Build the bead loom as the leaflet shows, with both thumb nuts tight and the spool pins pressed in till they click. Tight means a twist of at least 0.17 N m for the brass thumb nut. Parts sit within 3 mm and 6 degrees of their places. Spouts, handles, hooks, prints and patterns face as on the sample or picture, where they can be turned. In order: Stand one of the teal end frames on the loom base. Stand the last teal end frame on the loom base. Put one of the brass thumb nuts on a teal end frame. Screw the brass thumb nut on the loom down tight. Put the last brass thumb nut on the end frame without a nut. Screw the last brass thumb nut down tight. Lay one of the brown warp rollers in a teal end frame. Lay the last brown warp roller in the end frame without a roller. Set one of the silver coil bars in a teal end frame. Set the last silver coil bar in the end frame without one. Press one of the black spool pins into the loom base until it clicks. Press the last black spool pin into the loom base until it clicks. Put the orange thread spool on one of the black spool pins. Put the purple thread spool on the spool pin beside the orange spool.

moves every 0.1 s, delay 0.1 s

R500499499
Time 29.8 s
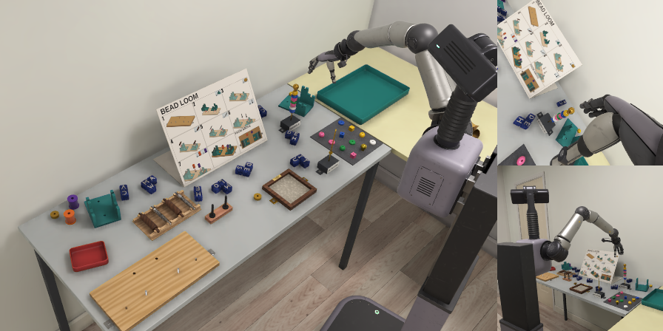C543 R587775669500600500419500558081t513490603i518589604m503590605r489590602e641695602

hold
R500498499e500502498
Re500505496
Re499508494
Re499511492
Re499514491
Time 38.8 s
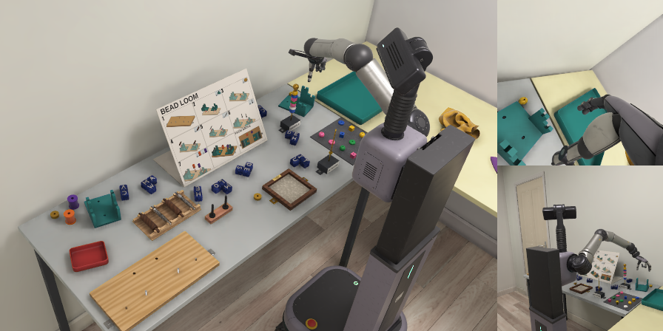C543 R590807719500600500552500586070t513497605i520578606m505582605r492534556e607733634

R488524524t500512500i500489500m500488500
R489535522t500513500i500488500m500488500
R492540517t500513500i500489500m500488500
R495536511t500510500i500495500
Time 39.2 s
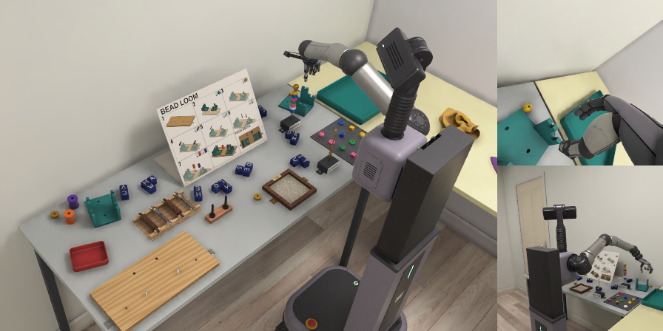C543 R586815726500600500552500585042t513511605i520564605m505567605r492534556e606743641

R497527506501501500500t500503500i500496500m500495500
R498516503t500503500m500496500
R499507500t500503499i500497499m500497499
Rt501518495i499490497m500491497r500500498
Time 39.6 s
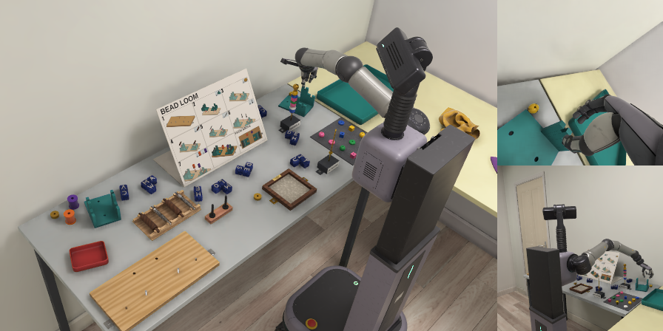C543 R585823729500600500552500585030t513517605i520559605m505561605r492534556e605752645

Rt500505499i500497499m500497499r500500499
Rt501513497i500494499m500493498r500500498
Rt499493503i501504502m500502502r500500501
R500502499t500497501i500502501m500501501
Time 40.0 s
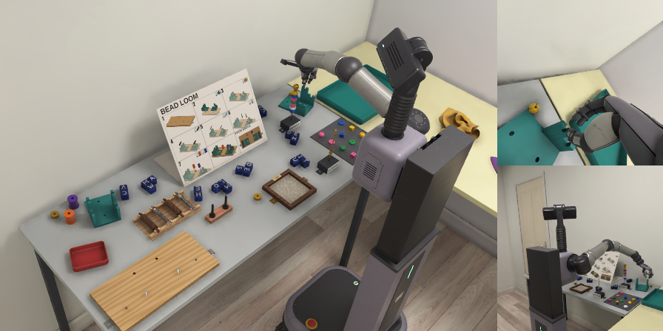C543 R584824729500600500553500585011t513530602i519553604m505553603r492534554e605752646

R500508499t501510497i499495499m500495499r500500499
R500516499t500498501i500500501m500500501r500500501
R500523499i501501501m500501501
R500524499500499500500i501503501r500500501
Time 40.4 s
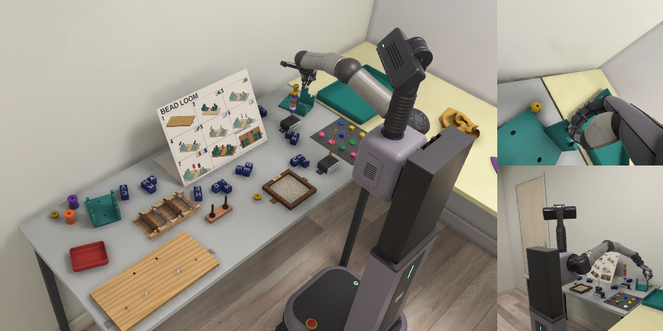C543 R584827729500600500553500585010t513530603i519553605m505553604r492534555e605754646

R500520499
R500513499
hold
hold
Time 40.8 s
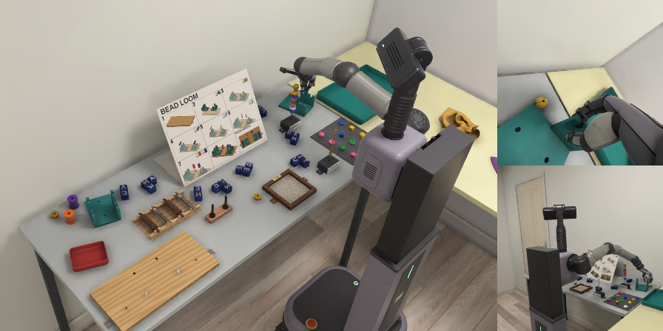C543 R584834729500600500552500585018t513524605i520555605m505555605r492534555e604758647

hold
Rt500502500i500499500m500499500
R500499498500501500500t500506500i500495500m500495500
Rt500506500
Rt500506500i500494500m500495500
R500499499t500506500i500494500m500495500
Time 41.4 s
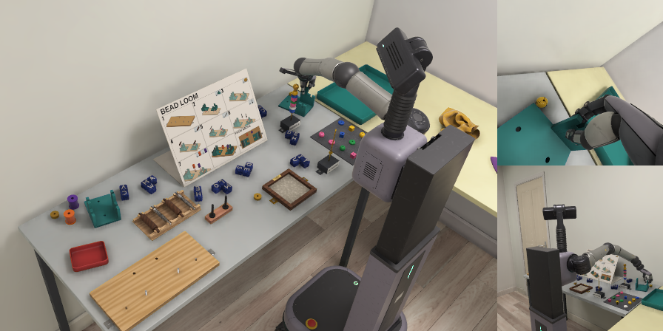C543 R584834729500600500553500585010t513528605i520551606m505551605r492534555e604759647

Rt500504500i500494500m500495500
Rt500505498i499497499m500498499
Rt501512495i498495497m499496497r500500498
Rt502520492i498492496m499493496
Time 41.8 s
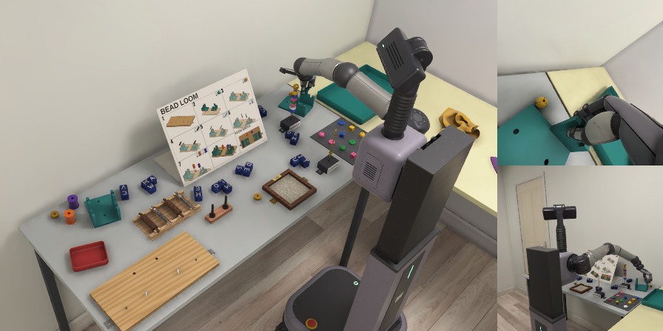C543 R584834729500600500553500585006t513529606i521547606m506548606r492534555e604759647

Rt503521491i498491496m499492496r500500497
R499498498i498490496
R498495495r500500498
R496490493500499500500t502519492m500491496r500500498
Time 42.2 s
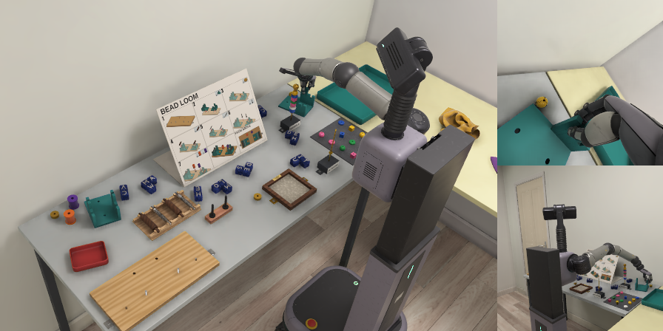C543 R584835729500600500553500585004t512532604i520548605m505548605r492534552e604759647

R496481493500498500500r500500498
R497471494500497500500
R499455496500496500500r500500498
R500441496500495500500
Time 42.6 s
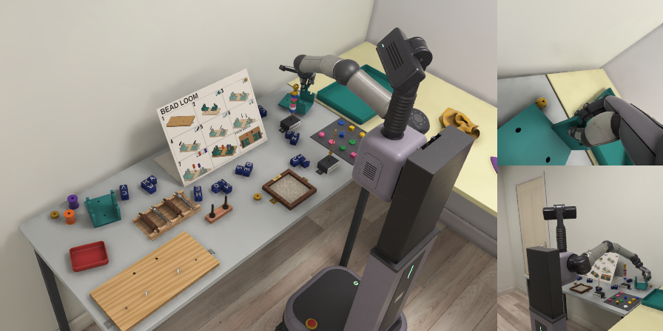C543 R583829727500600500551500586004t512532604i520548605m505548605r492534550e604755645

R503431494500493500500
R506428492500492500500r500501498
R509427489500491500500
R512428487500491500500
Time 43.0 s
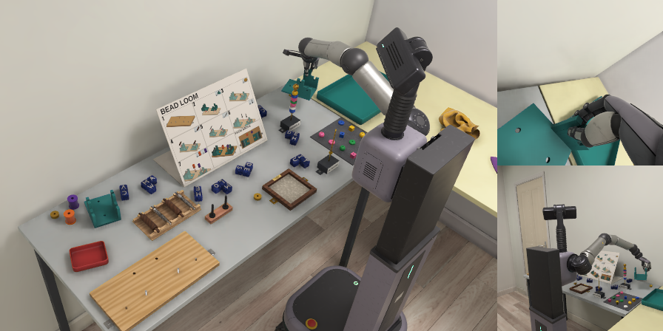C543 R584810726500600500545500589004t512532604i520548605m505548605r492534549e607741641

R515429484500491500500
R519430481500490500500r500501499e530454476
R522432478500490500500e534456474
R524436476500490500500
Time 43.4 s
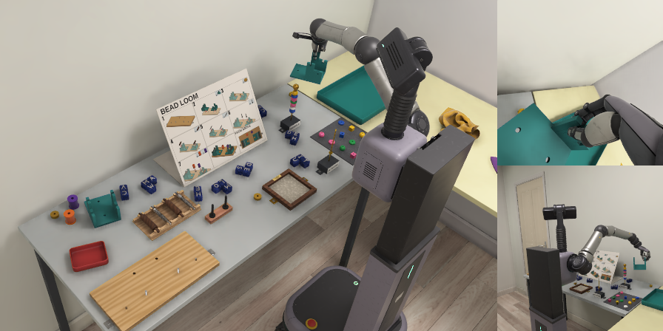C543 R589787722500600500536500593004t512532604i520548605m505548605r492535547e614726634

R522446478500491500500
R518459483499493500500
R510475489499495499500
R504487494
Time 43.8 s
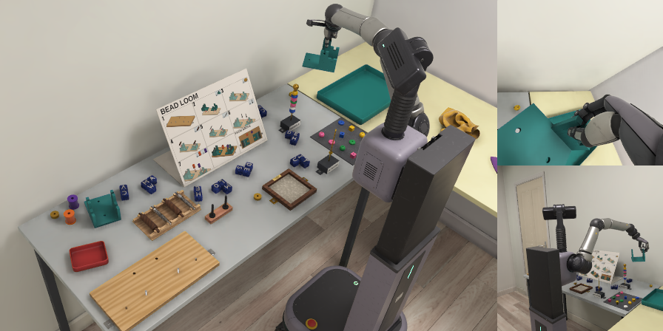C543 R597768715500600500525500597004t512532604i520548605m505548605r492536547e625715626

hold
R500498498500500500500
hold
R500499499
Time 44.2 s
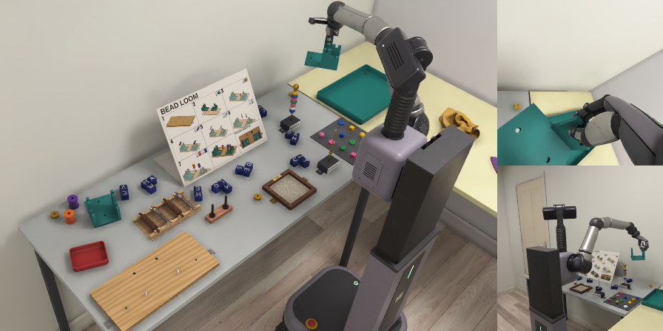C543 R597766715500600500523500597004t512532604i520548605m505548605r492536547e627713625

B500502500
B499508500
B498517500
B497527500
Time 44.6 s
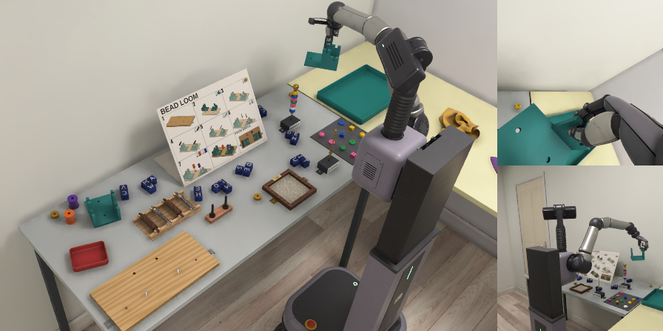C543 R597766714500600500524500597004t512532604i520548605m505548605r492536547e626713624

B497536500
B496544500
B495550500
B495556500
